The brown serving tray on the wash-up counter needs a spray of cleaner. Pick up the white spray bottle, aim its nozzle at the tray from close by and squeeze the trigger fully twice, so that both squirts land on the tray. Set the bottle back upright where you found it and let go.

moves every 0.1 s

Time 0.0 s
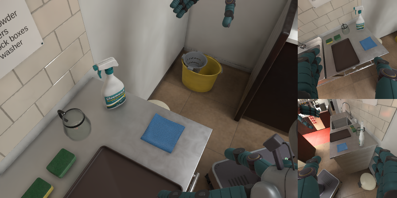C553 R554639462450551430426517565202t500381732i537616735m500616735r463616735e638501477 L535637293439568541572525565202t500620732i537383734m500383734r463383734e660491250

R502498499 L502498499
R497503497500501501500t500506500i500494500m500494500r500494500
R490511494499502503500t500511500i500489500m500489500r500489500
R480522490498503505500t500511500i500489500m500489500r500489500 L501499499
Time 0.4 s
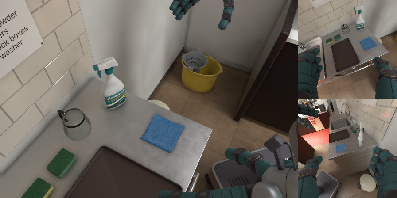C553 R551642461448550430427516566190t500389732i537607735m500607735r463607735e637503479 L536637292439568541572525565202t500620732i537383734m500383734r463383734e660491250

R472531487498504507500t500509499i500489499m500489499r500489499
R467536485498505509500t500507499i500489499m500489499r500489499
R465539484498506509500t500506500i500489500m500489500r500489500
R465539483497507509500t500507500i500488500m500488500r500488500
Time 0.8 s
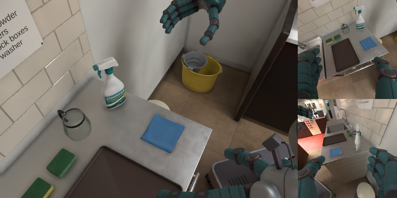C553 R536657455440540431428511569167t500398732i537593734m500593734r463593734e628518489 L535637293439568541572525565202t500620732i537383734m500383734r463383734e660491250

R465540483498507509500t500508500i500487500m500487500r500487500
R465539483498507509500t500508500i500488500m500488500r500488500 L502499499
R464539482498507509500t500509499i500488500m500488500r500488500
R463538481498508508500t500509499i500488500m500488500r500488500
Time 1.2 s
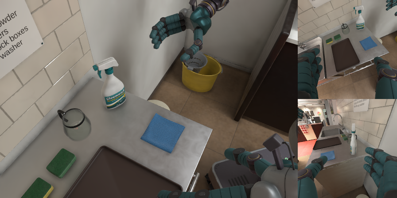C553 R521673448431528433432505573141t500408732i537578734m500578734r463578734e619541498 L535637293439568541572525565202t500620732i537383734m500383734r463383734e660491250

R462537480499507508500t500510500i500488500m500488500r500488500
R462535479499507507500t500511500i500488500m500488500r500488500
R461533477499506506500t500512500i500488500m500488500r500488500
R461530475499506504500t500512500i500488500m500488500r500488500
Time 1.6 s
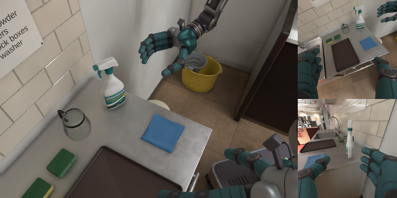C553 R504688440425519437436501577114t500420732i537563734m500563734r463563734e611565501 L535637293439568541572525565202t500620732i537383734m500383734r463383734e660491250

R461526474500505503500t500512500i500495500m500495500r500495500
R466519476t500511500i500496500m500496500r500496500
R474513480t500512500
R485505487t500512500
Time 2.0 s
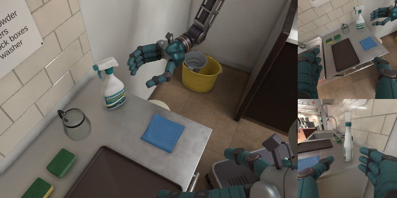C553 R491696431423516438437501578096t500434732i537558734m500558734r463558734e603579497 L535637293439568541572525565202t500620732i537383734m500383734r463383734e660491250

R495501494t500506500i500495500m500495500r500495500
R500498499t500501500i500499500m500499500r500499500
R502497500501501500500t500503500i500499500m500499500r500499500
R501497499i500501500m500501500r500501500
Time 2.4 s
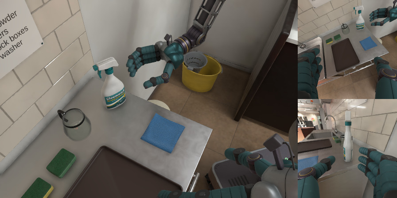C553 R491696430422517440439500579089t500439732i537556734m500556734r463556734e602580497 L535637293439568541572525565202t500620732i537383734m500383734r463383734e660491250

Ri500501500m500501500r500501500
Rt500501500 Li500499500r500499500
Li500491497r500491497
Li500478490r500478490
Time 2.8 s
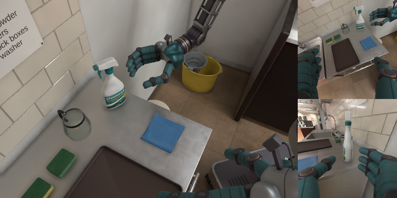C553 R490696430422517440439500579088t500440732i537556734m500556734r463556734e602580497 L535637293439568541572525565202t500620732i537377733m500383734r463377733e660491250

Li500467482r500467482
Li500464477r500464477
hold
Li500487489r500487489
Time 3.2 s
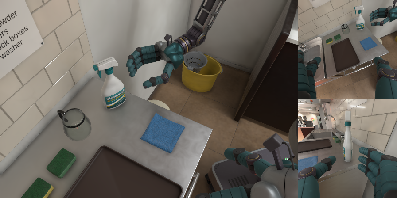C553 R490696430422517440439500579088t500440732i537556734m500556734r463556734e602579497 L535637293439568541572525565202t500620732i537339709m500383734r463339709e660491250

Li500496496
Lr500498498
R500498499
R495500495
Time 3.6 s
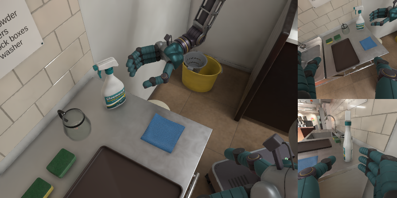C553 R490697430422517440439500579088t500440732i537556734m500556734r463556734e602580497 L535637293439568541572525565202t500619732i537336707m500383734r463336706e660491250

R488501490500501500500
R481504483
R476506480500502500500
R471506477
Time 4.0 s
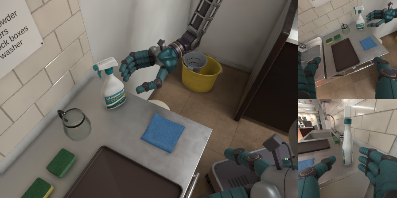C553 R481699424421517440440500580088t500440732i537556734m500556734r463556734e597584493 L535637293439568541572525565202t500619732i537336707m500383734r463336706e660491250

R469505476
R468505475
R470505477t500503500i500497500m500497500r500497500
R476503481t500505500i500495500m500495500r500495500
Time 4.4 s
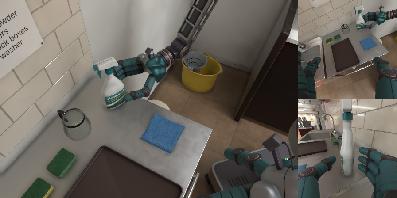C553 R468702414422516440439500579086t500441732i537555734m500555734r463555734e590591486 L535637293439568541572525565202t500619732i537336707m500383734r463336706e660491250

R483502486501502499500t500505500
R489500490t500505500i500496500m500496500r500496500
R493499494t500504499i500498500m500498500r500498500
R497499497t500512498i500494499m500494499r500494499
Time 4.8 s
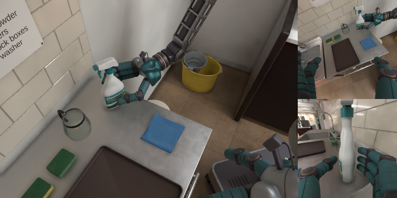C553 R463703411421517441440500580076t500447732i537551735m500551735r463551735e587593483 L535637293439568541572525565202t500619732i537336707m500383734r463336706e660491250

Rt500504500i500498500m500498500r500498500
Rt500499500i500500501m500500501r500500501
Rt500501501i500498501m500498501r500498501
R502498499t500504501i500495500m500495500r500495500
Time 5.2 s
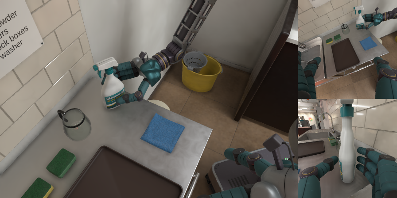C553 R463703411421517441441500580069t500451732i537548735m500548735r463548735e587593483 L535637293439568541572525565202t500619732i537336707m500383734r463336706e660491250

Rt500504501i500494500m500494500r500494500
Rt500505500i500494499m500494499r500494499
Rt500505500i500494500m500494500r500494500
Rt500506500i500495500m500495500r500495500
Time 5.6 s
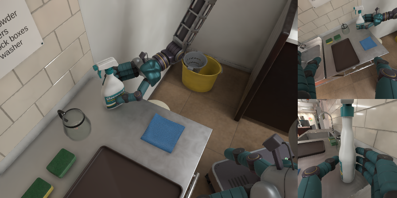C553 R463703411421517442441500580056t500457732i537541735m500541735r463541735e587593483 L535637293439568541572525565202t500619732i537336707m500383734r463336706e660491250

Rt500505500i500495500m500495500r500499500
Rt500501500i500495500m500500499r500501500
Rt500506498i500497499m500497499r500496499
Rt500516495i500492498m500491498r500490498
Rt500526491i500487496m500486496r500486496
Rt500527491i500486496m500486496r500486496
Rm500486496r500486496
Rm500486497
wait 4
R502496500
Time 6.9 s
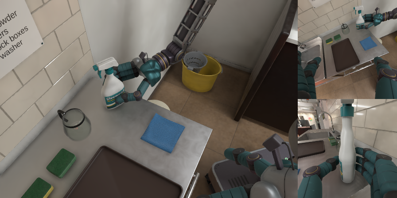C553 R463703410421517442441500581050t500460731i537538734m500539734r463539734e587593483 L535637293439568541572525565202t500619732i537336707m500383734r463336706e660491250

R503495499
hold
R502495499
hold
hold
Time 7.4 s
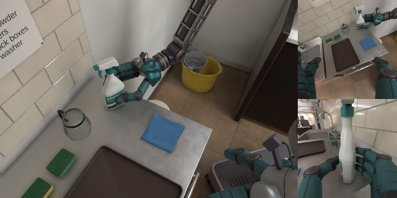C553 R464703410421518442441500580050t500460731i537538734m500539734r463539734e587592483 L535637293439568541572525565202t500619732i537336707m500383734r463336706e660491250

R503491498501500500500 L502501502504499499500t500497500m500504500
R505486497 L502503504508497498500t500491500m500509500
R507480496502499499500 L502507506513495496500t500488500m500512500
R509477495502498497500 L501508508516494496500t500490500m500511500
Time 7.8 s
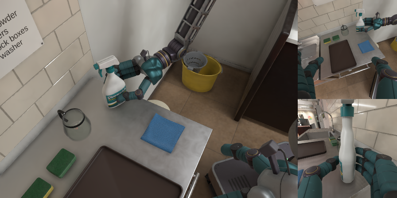C553 R465699410421520442441499580050t500460731i537538734m500539734r463539734e588588484 L535639295440565547570513571186t500609732i537336707m500395735r463336706e658493249

R512473493503498496500 L501510509518494495500t500492500m500511500
R515473490505497495500 L501511509519494495500t500494500m500511500
R520475486506496495500 L501510510519494495500t500494500m500511500
R524479483507496494500 L502511510518494495500t500493499m500511500
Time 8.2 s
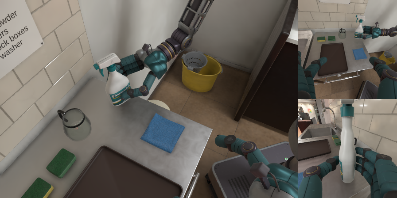C553 R472691406425530442438498579050t500460731i537538734m500539734r463539734e589571484 L535644300441556557563488577164t500601733i537336707m500409735r463336707e651501244

R527484482507496493500 L501510510518493496500t500492499m500511500
R528486482507496492500 L502511510518493496500t500492500m500511500
R529489481507495492500 L502510510519493495500t500492500m500511500
R529491480508495492500e501468487 L501510510519494495500t500491500m500512500
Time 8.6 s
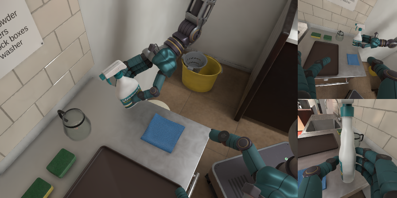C553 R483688399431545443435497576050t500460731i537538734m500539734r463539734e590554480 L535648305439545565554464576141t500592732i537336707m500422735r463336707e645510237

R529493479508495491500e500470485 L501511510518494495500t500491500m500512500
R529494479508496491500e499470483 L502511511518493496500t500490500m500505500
R530494479508495492500 L502511512518493496500t500490500m500505500
R531495479508495491500 L502511511518493495500t500490500
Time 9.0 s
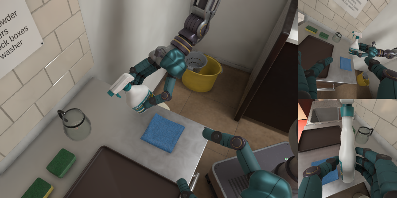C553 R495687391440559446431496572050t500460731i537538734m500539734r463539734e590540473 L534653310436533569543441568121t500581732i537336707m500431735r463336707e639522231

R530496479508495491500 L502511511518493495500t500490500
R529496479508496491500 L502511512518493495500t500490500
R530497479508496491500 L502512512518493495500t500497500i500502502m500510499r500503502
R530497479508496491500e496479471 L501512513519494495500t500502500i500499500m500501500r500500499
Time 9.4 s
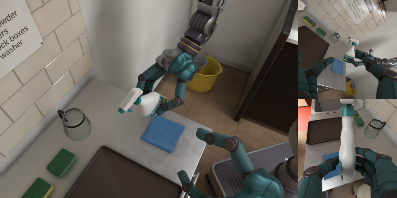C553 R506687383451572451427497569050t500460731i537538734m500539734r463539734e589527461 L534657315431521570532422554107t500572732i537337707m500437734r463338708e633536225

R530497479508496491500e496480469 L500512513519493495500t500498500r500499499
R530497479508496491500e496481467 L498512515518493495500
R529496480509496492500e496481465 L497513515518493495500t500496500
R529498480509496492500e495483464 L495514518518493495500m500499500
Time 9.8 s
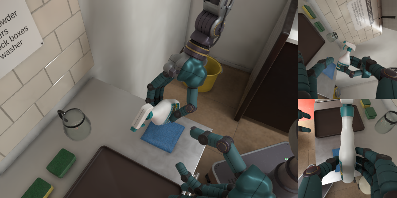C553 R518688376462583459424498565050t500460731i537538734m500539734r463539734e589517447 L532663321426508567521408534108t500571732i537336707m500434735r463336706e629554221

R526497482507497492500e496486465 L491516521517493495500
R523497484506497493500e497490471 L487517523516494495500
R518497488505497495500e497495477 L484515522511495496500
R513497491504498496500e497497483 L485511518505497498500
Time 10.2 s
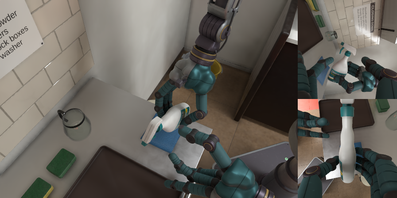C553 R527689370471589464421499562050t500460731i537538734m500539734r463539734e588511434 L525669329422499562514402516108t500570732i537336707m500434735r463336706e623574221

R508497496e497501491 L491504511
Re498503499 L498501504
L502498500499500499500
hold
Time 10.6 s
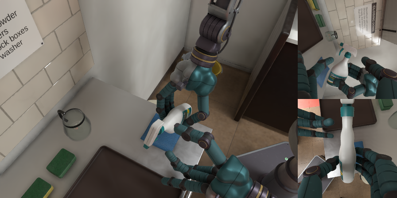C553 R528689369473590466421500562050t500460731i537538734m500539734r463539734e588510431 L524670331421500562513402516108t500570732i537336707m500434735r463336706e620577223

hold
R501496499
hold
L502497499
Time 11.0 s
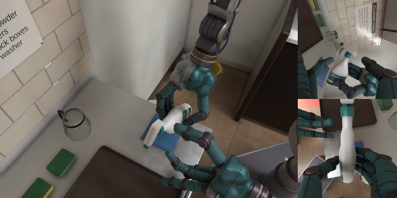C553 R528689369473590466421500562050t500460731i537538734m500539734r463539734e588510431 L524670331421500562513402516108t500570732i537336707m500434735r463336706e620576223

hold
R502496500499500501500
hold
hold
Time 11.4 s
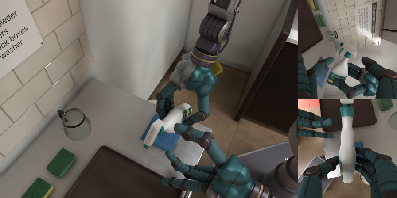C553 R528689369473590465421500562050t500460731i537538734m500539734r463539734e588510432 L524670331421500562513402516108t500570732i537336707m500434735r463336706e621576223

L497497505
L491496510
L485495516
L482496517
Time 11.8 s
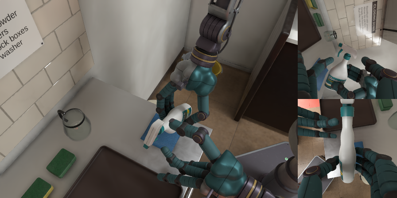C553 R528689369473590465421500562050t500460731i537538734m500539734r463539734e588510432 L519669336422500562513402516108t500570732i537336707m500434735r463336706e618577225

L482497518500499500500
L483498515t500498500m500503500
L487498511t500495500m500504500
L491497508m500504500
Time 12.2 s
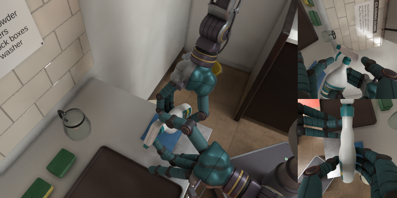C553 R528689369473590465421500562050t500460731i537538734m500539734r463539734e588510432 L512669341421499562514402516103t500567732i537336707m500436735r463336706e614579229

L496498504t500499500m500501500
L500498501t500494499i500502501m500510499r500504504
Lt500498500i500499499m500501500r500500501
Lt500495499i500500499m500507499r500502502
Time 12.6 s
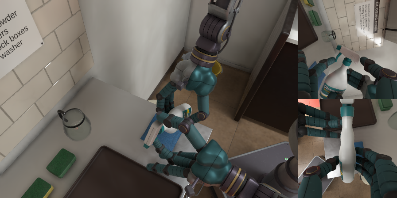C553 R528689369473590465421500562050t500460731i537538734m500539734r463539734e588510432 L511669342421500561513402516095t500564732i537340711m500440734r463336707e613579230

Lt500488498i500501500m500518497r500505504
Lt500478496i500505504m500533493r500509508
Lt500476496i500507505m500537491r500510508
Li500506505m500531492r500508506
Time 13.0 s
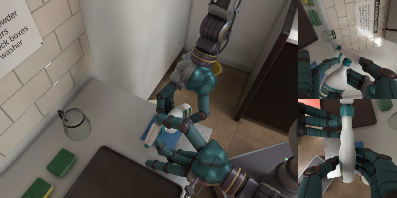C553 R528689369472589465421500561050t500460731i537538734m500539734r463539734e588510432 L511669343421500562513402516070t500554731i537353721m500456732r463349718e613579230

Lt500470494i500505503m500534491r500508506
Li500502501m500533491r500507505
L502498498499500501500t500471494i500503502m500534491r500506504
Lt500473494i500507504m500536490r500503502
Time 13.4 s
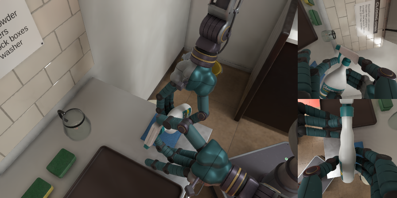C553 R528689369473590465421500561050t500460731i537538734m500539734r463539734e588510432 L511669342421500562512402515069t500551731i537357723m500454733r463357724e613579230

R502495500 Lm500537489r500502501
L501499499t500487498i500501501m500519496
Lt500500499i500494497m500501500r500499499
Lt500501500m500499500r500498499
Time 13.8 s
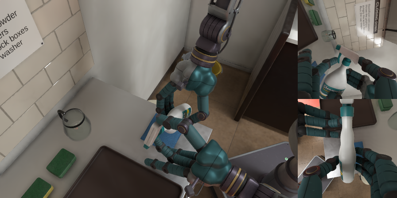C553 R528689369472590465421499561050t500460731i537538734m500539734r463539734e588510431 L511669342421500561512402516075t500554731i537357724m500450734r463358724e613579230

Lt500501500m500499500
Lt500500499i500499499m500502499
Lt500500499m500503499
Lt500506500i500493495m500496500r500492494
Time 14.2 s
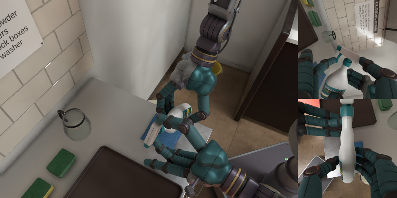C553 R528689369472590465421500562050t500460731i537538734m500539734r463539734e588510431 L511669342421500561514402517084t500558731i537360726m500445734r463356723e613579230

Lt500508500i500481485m500494500r500491493
Lt500508500m500494500r500490493
Rt500525492i500485495 Lt500503500i500487490r500488490
Lt500495501i500486488m500499501r500487489
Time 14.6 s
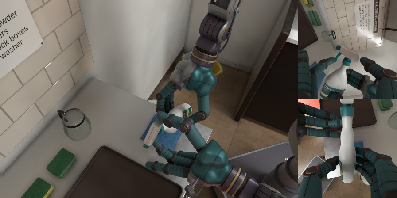C553 R528689369473590465421500562050t500460731i537538734m500539734r463539734e588510432 L511669342421500561513402517097t500564731i537346715m500439734r463343713e613579230

Lt500495501
Lt500495500
Lt500495500r500499499
Lt500495500
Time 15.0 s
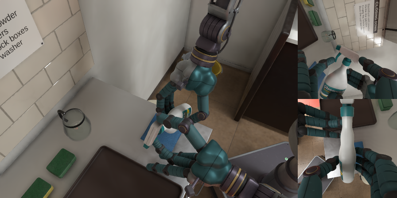C553 R528689369473590465421500562050t500460731i537538734m500539734r463539734e588510432 L511669342421500561513402516091t500558732i537341711m500439735r463336707e613579230

Lt500495500
Lt500495500
Lt500495500
Lt500496499i500496496m500508499r500501501
Lt500487497i500500499m500524496r500508507
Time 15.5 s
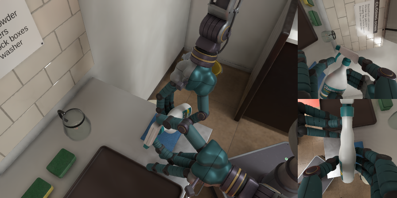C553 R528689369473590465421500562050t500460731i537538734m500539734r463539734e588510432 L511669342421500561513402516086t500554732i537342712m500440735r463337707e613579230

Lt500477494i500504504m500539491r500510508
Lt500474494i500507506m500540490r500510508
Lt500470493i500508506m500536491r500510508
Lt500469493i500509506r500510507
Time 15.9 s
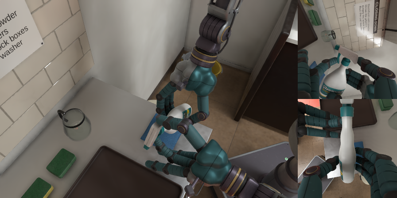C553 R528689369473590465421500561050t500460731i537538734m500539734r463539734e588510432 L511669342421499562513402515069t500549731i537351720m500451733r463349718e613579230

Li500507505m500534491r500511507
Lt500472493i500507504r500511507
Li500507505m500536490r500511506
Lt500479495i500504502m500528494r500507504
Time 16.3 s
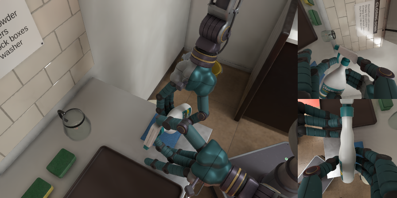C553 R528689369473590465421500561050t500460731i537538734m500539734r463539734e588510431 L511669342421499562513402515069t500548731i537359725m500450734r463364727e613579230

Lt500493499i500498499m500510499r500498499
Lt500501500i500496497m500499500r500493496
Lt500501500i500493495m500499500
Lt500500499i500493495m500501499
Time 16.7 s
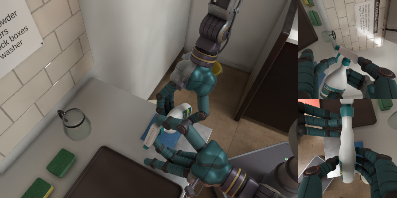C553 R528689369473590466421500562050t500460731i537538734m500539734r463539734e588510431 L511669342421500561513402517080t500552732i537361726m500444734r463358723e613579230

Lt500500499i500493495m500503499
Lt500504499i500488492m500500499r500495497
Lt500510500i500490493m500496500r500487491
Lt500511500i500482486m500496500r500484488
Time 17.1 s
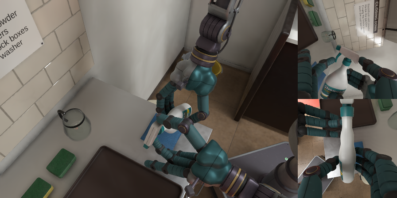C553 R528689369473590465421500562050t500460731i537538734m500539734r463539734e588510432 L511669342421500561514402517091t500559731i537354721m500440734r463350718e613579230

Li500487490m500496500r500486489
L502498499t500504500m500495500r500490492
L505498496t500507500m500492500r500494495
L510497493t500510500i500494494m500489500
